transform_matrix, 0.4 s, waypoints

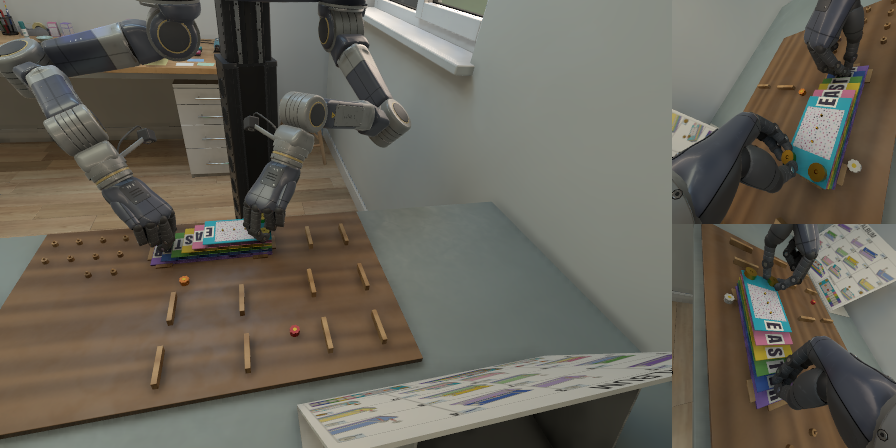R 408 -334 837, 0 0 -100, 82 57 1, 0, tips 14 40 124, 23 48 124, 6 49 125, -10 41 60, -21 40 55. L 482 -151 870, 0 0 -100, -57 82 0, 11, tips 19 -35 123, 23 -63 125, 5 -58 124, -10 -41 58, -22 -41 52. Base. Camera 1000 -305 1311, -67 41 -62, 47 88 8
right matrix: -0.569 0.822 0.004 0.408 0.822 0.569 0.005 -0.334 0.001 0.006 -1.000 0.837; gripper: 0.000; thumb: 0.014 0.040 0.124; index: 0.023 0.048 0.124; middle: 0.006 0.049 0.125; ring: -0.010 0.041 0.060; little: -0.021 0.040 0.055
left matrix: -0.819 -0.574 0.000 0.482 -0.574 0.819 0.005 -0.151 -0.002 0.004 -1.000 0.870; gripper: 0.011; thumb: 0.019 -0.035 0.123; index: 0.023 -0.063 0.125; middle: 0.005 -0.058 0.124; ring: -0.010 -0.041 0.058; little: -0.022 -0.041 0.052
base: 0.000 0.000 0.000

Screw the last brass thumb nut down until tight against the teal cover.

right matrix: -0.569 0.822 -0.003 0.406 0.822 0.569 0.002 -0.336 0.003 -0.001 -1.000 0.833; thumb: 0.015 0.043 0.122; index: 0.024 0.048 0.124; middle: 0.006 0.048 0.124
left matrix: -0.991 -0.133 -0.001 0.483 -0.133 0.991 0.005 -0.152 0.000 0.005 -1.000 0.869; gripper: 0.000; thumb: 0.015 -0.057 0.113; index: 0.021 -0.052 0.121; middle: 0.005 -0.051 0.120; ring: -0.011 -0.042 0.056; little: -0.022 -0.042 0.051
